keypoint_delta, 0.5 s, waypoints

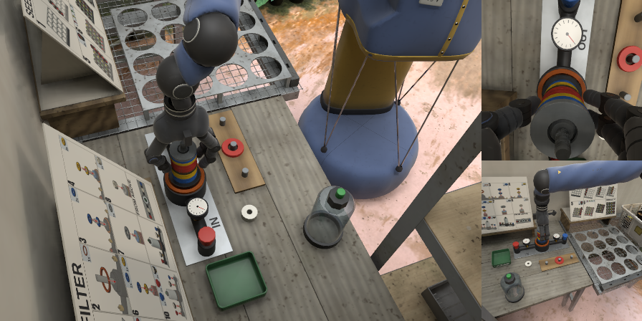R -69 856 579, 0 100 1, 93 0 36, 57, tips 0 -40 177, 15 39 178, -15 40 178. Base. Camera 981, 6 82 56, 100 -7 0

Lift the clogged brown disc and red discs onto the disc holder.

R500492499521500508479500493t500513497i500490498m500490499 B500500500
